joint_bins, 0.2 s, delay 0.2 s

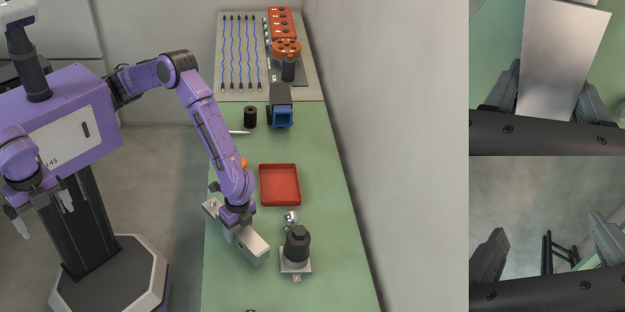R joints 150 48 61 115 -12 -113 94, 388 -175 306, 0 0 -100, 0 100 0, 94. L joints 128 7 10 81 -1 -57 19, 585 228 52, 1 0 -100, 13 99 0, 55. Torso joints 728. Base. Camera 1095 -284 1044, -52 51 -69, 71 71 -1

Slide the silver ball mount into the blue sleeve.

128 128 128 128 128 128 128 255 141 130 117 146 134 135 143 121 128 128 128 128
